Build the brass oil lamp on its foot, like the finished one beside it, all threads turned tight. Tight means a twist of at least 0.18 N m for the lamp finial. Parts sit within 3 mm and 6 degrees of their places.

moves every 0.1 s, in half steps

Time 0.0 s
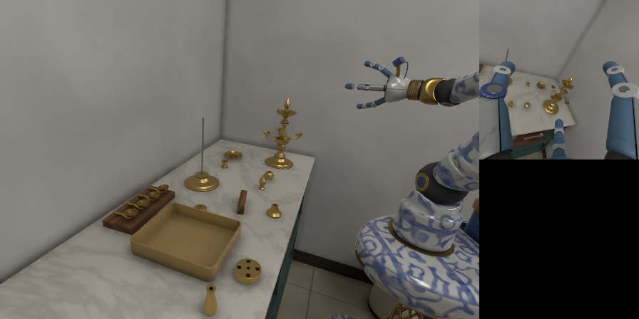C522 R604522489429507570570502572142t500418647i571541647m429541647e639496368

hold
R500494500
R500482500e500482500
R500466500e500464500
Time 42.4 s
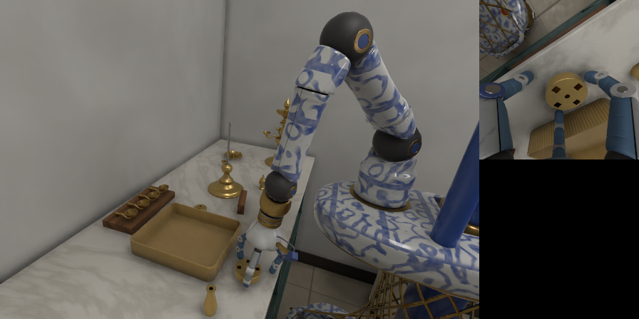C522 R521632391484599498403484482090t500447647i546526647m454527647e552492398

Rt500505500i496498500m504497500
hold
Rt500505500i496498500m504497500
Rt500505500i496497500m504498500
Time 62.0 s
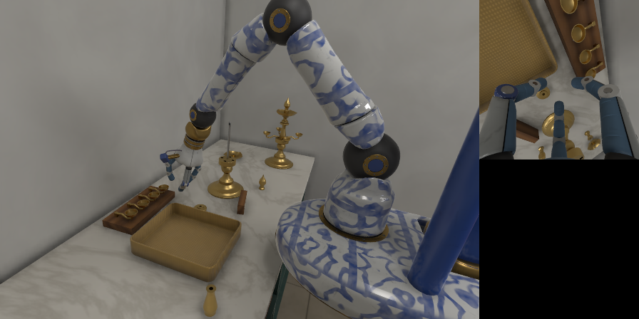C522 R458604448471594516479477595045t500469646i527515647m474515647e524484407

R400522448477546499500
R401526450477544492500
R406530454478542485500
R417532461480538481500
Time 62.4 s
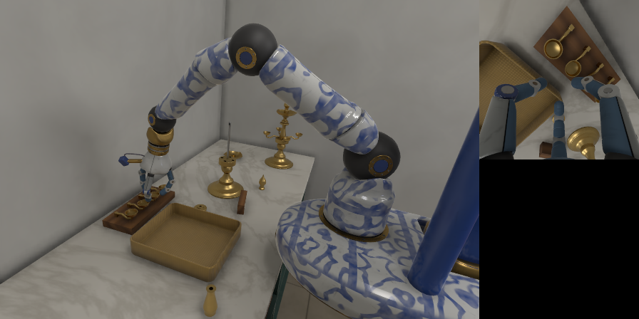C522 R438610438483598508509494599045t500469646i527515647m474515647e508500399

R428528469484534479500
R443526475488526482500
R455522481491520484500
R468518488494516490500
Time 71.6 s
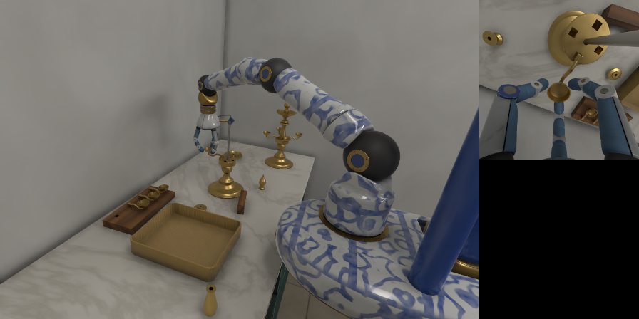C522 R475596510504600500462502407040t500471646i524513646m476514647e527516453

hold
hold
Rt500499500i501501500m499501500
hold
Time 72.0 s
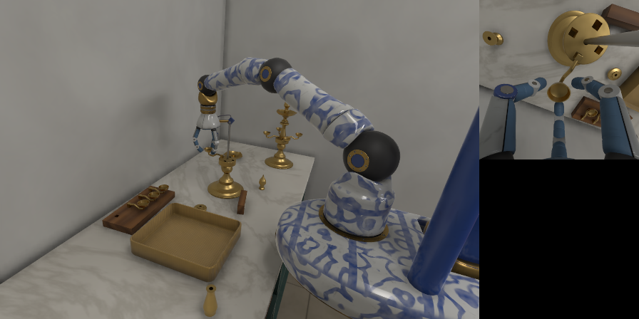C522 R475596510504600500462502407047t500469646i527516647m473516647e527516453

hold
R500482500t500501500
R500462500m501500500
R498446497501504502500
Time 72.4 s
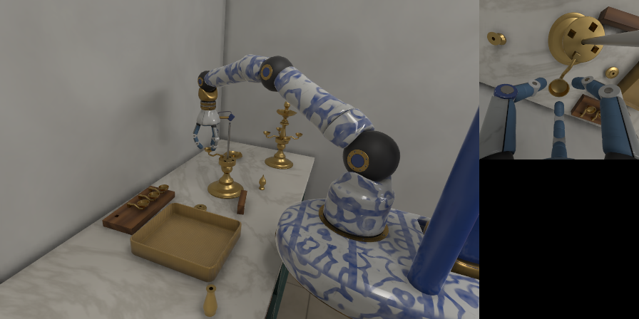C522 R475591510504600500462502407047t500469646i527516647m473516647e528514452

R493438492503510505500
R487436480510530515500
R480442468515550524500
R475462455515566531500
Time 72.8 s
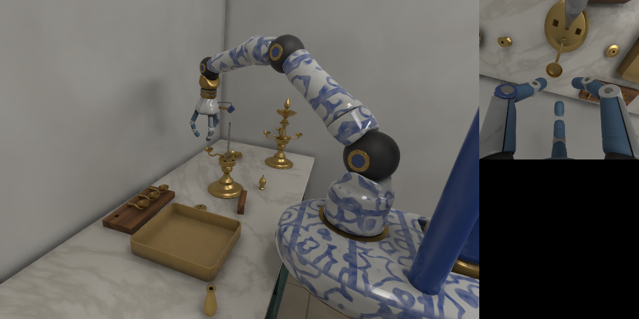C522 R471579505493599509439502421046t500469646i527516647m473516647e531501446

R469484449511574533500e515422428
R467504445506576536500
R467514441499576535500
R465524437492576534500
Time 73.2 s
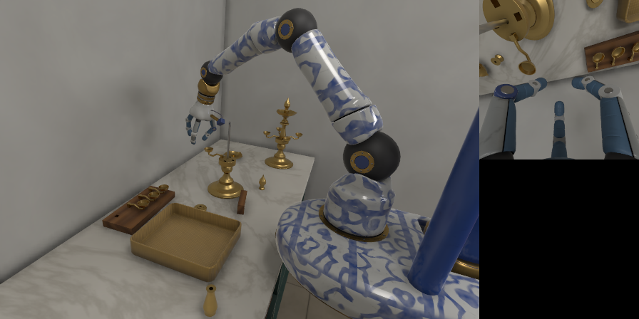C522 R464580494476595520408484465046t500469646i527516647m473516647e533488432

R462532436487576535500
R461538435482576533500
R460540433477578529500
R458544432472576524500
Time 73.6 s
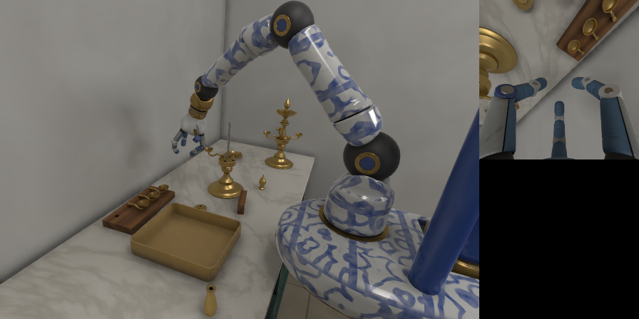C522 R456588480467592523410462522046t500469646i527516647m473516647e529486423

R455548431469576522500
R456550433467576518500
R454550434466578512500
R454550434464578506500
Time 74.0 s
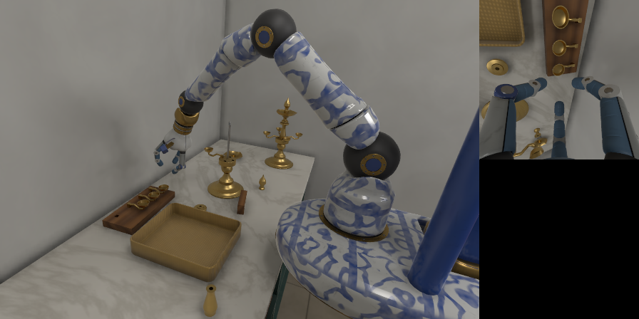C522 R446599466469593519442465574046t500469646i527516647m473516647e519491414

R452548435464576502500
R453546439468576495500
R453546444469576490500
R457542451472570486500
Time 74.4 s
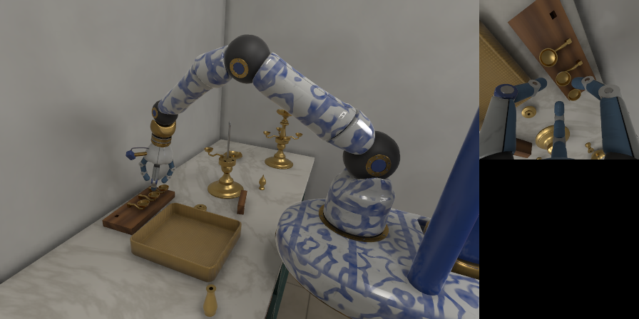C522 R437609453482598510490488599046t500469646i527516647m473516647e506505405

R462536457477562483500
R468530467480552481500
R475526475486542483500
R482520485490528487500
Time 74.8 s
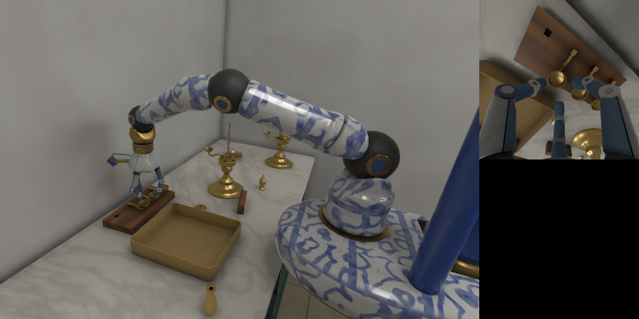C522 R431615447497600501524499597046t500469646i527516647m473516647e498522405

R488514491495518491500
R494508494
hold
hold
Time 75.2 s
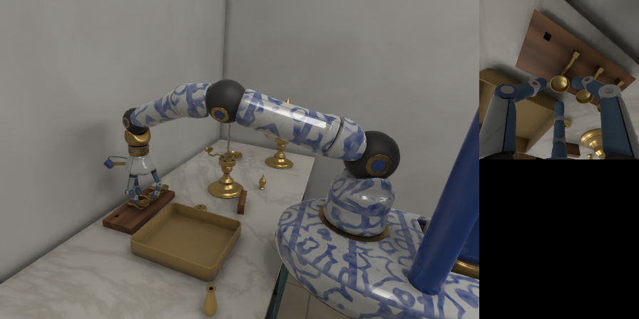C522 R430616445500600500530500596046t500469646i527516647m473516647e496528407

hold
R499512503
R501522502500502500500
R501526502
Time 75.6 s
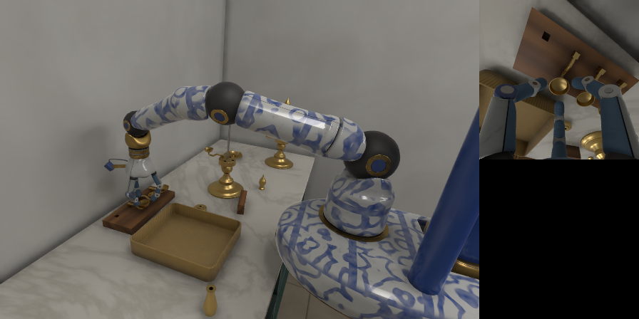C522 R430619446500600500530500595046t500469646i527516647m473516647e496529407

R501522502
R501518502
R500514500
hold
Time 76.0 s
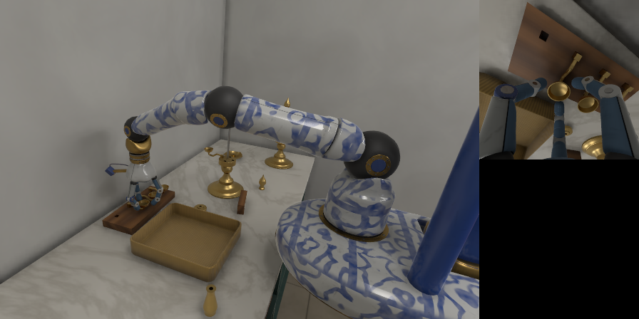C522 R430623446500600500530500595046t500469646i527516647m473516647e495531408

hold
hold
Rt500504501i496497500m505497500
hold
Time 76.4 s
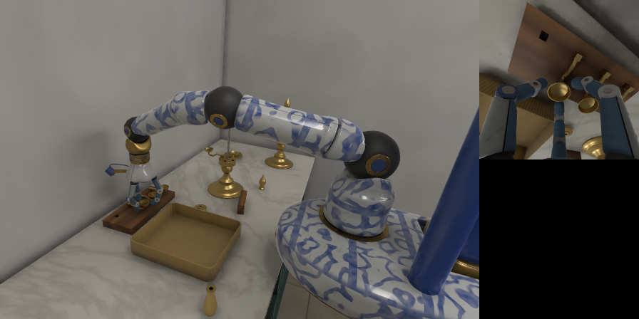C522 R430623446500600500530500595042t500471647i525515647m476515647e495531408

Rt500505500i496498500m505497500
Rt500506500i496498500m505497500
Rt500506500i496498500m505497500
Rt500506500i496498500m501499500
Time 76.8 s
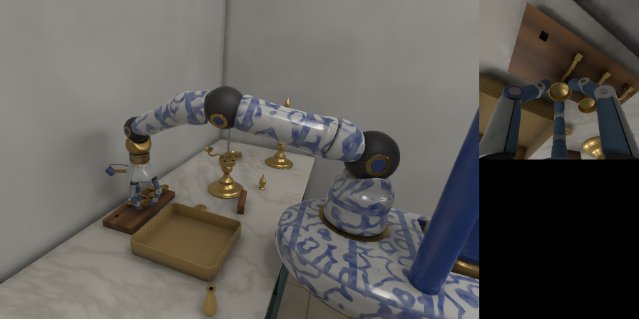C522 R430623446500600500530500595032t500477647i522513647m480512648e495531408

Rt500503499i497498499m504497498
Rt500507496i491494495m511493494
Rt500511494i485491492m517490491
Rm515491493
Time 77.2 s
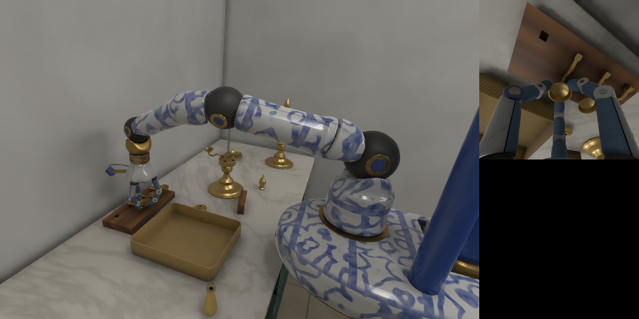C522 R430623446500600500530500595029t500478646i521511646m481511646e495531408

R501492502t500509497i489495496m512493495
R501478502
R500470500
R500468500i488494495
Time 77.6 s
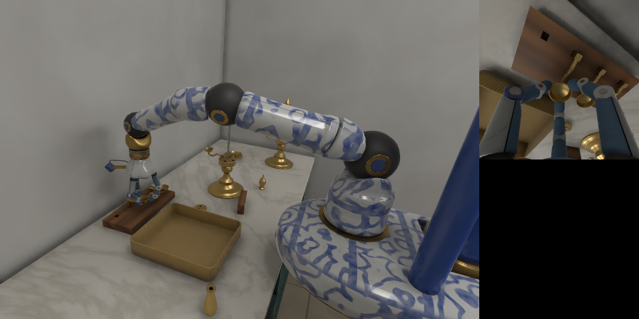C522 R430619446500600500530500595029t500478646i521512646m481512646e496529407

R500476500
Rt500510496i487493494m513492494
R500496500t500511495i485492493m515491493
Rt500512494i483492492m517490492
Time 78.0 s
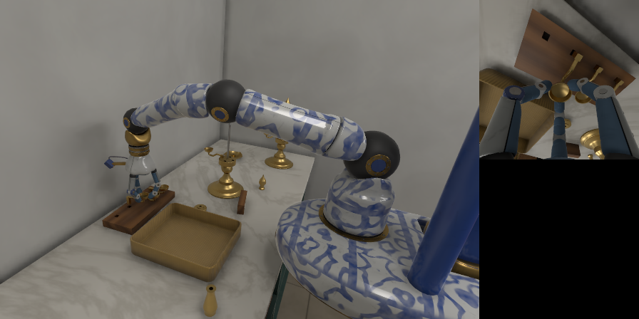C522 R430616446500600500530500595029t500479646i521512646m481512646e496528407

hold
R507494501500504500500t500512495
R518484504500510504500i484491492
R531472510503520510500e515440473
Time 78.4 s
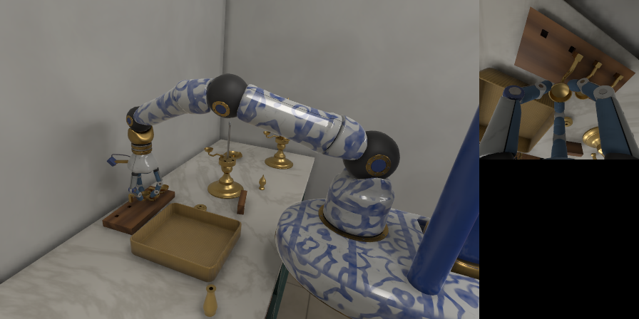C522 R432614447498600500535501594029t500479646i520512646m481512646e497524406

R544460514504530511500e523424467
R554450518503542514500e532416466
R563444522504552516500
R571442529503558514500
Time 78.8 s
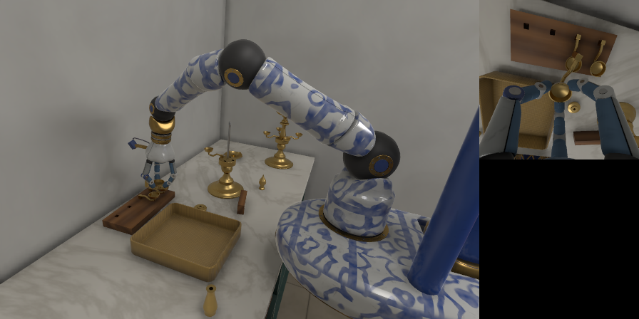C522 R444604451487599506563504578029t500479646i520512646m481512646e503507399

R574440534501562513500
R575444541499564510500
R574450546497564506500
R573458549497562502500
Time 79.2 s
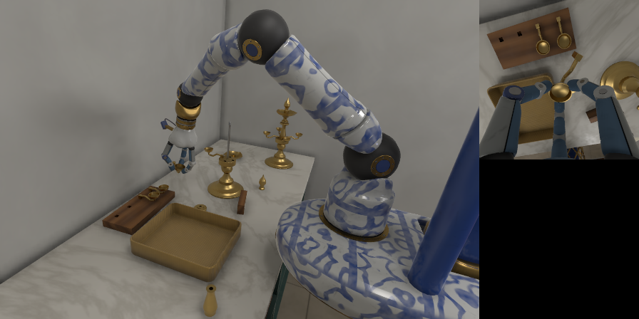C522 R459593460484598511590511541029t500479646i520512646m481512646e512494396

R572464552494562501500
R571470554493562499500
R570478555491562496500
R566486553489560492500
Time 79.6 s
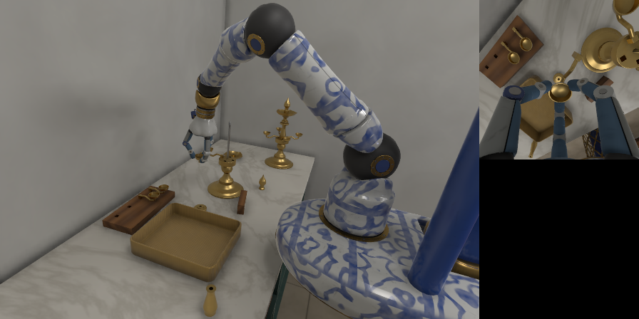C522 R474588471489599511599511497029t500479646i520512646m481512646e515491398

R558492548491554491500i483493492
R551498543491544491500
R540500535491536491500
R531502526492528493500
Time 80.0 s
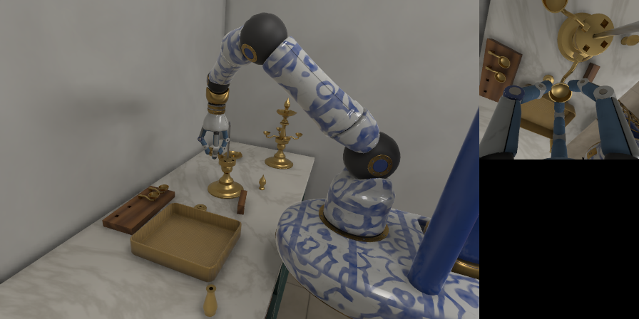C522 R484587479497600505594504466029t500479646i520512646m481512646e513495404

R521500518495518496500
R515500510498510497500
R507500505
hold
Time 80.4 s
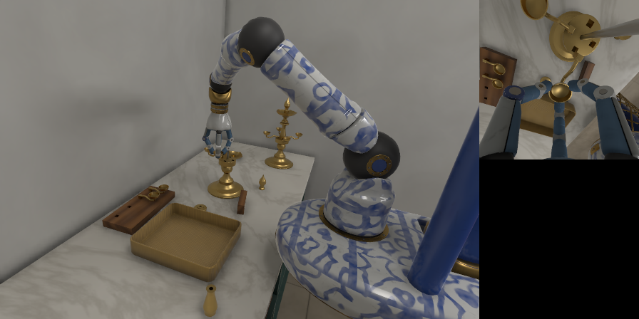C522 R487587481500600504591502460029t500479646i520512646m481512646e512496407

R500498500
hold
R499502503
R500508509500498500500
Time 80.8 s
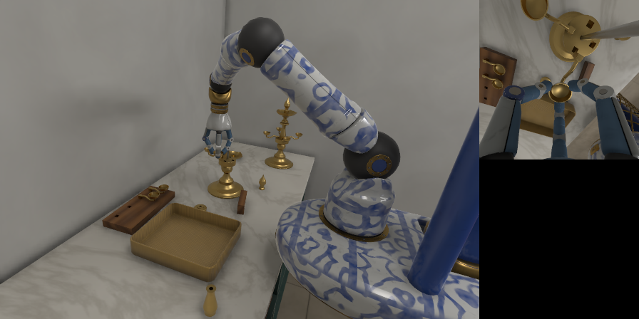C522 R487588481500600504592502460029t500479646i520512646m481511646e512496407

R501514511
R501514506
R501514502
R500514500t500511495i484491492m518491491
